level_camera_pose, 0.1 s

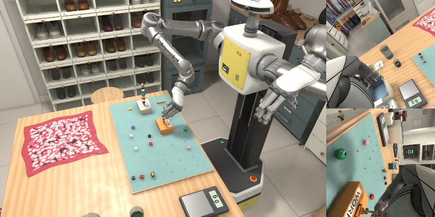R 4 803 948, -69 70 -17, 19 -6 -98, 0, tips 17 42 135, 17 59 136, 7 49 68, -11 47 60. L 330 473 583, 0 100 0, 92 0 40, 104, tips 9 10 133, 25 -112 135, 6 -113 135, -11 -113 131. Base. Camera 888, 0 62 78, 100 1 0
R501701487431570483519494402000t500500500i500500500m500500500r500500500 L582618396500600500592500540104t500500500i500500500m500500500r500500500 B500500500

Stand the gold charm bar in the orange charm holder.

R501701487431570483519494402049t493459501i497544500m500498506r501497507
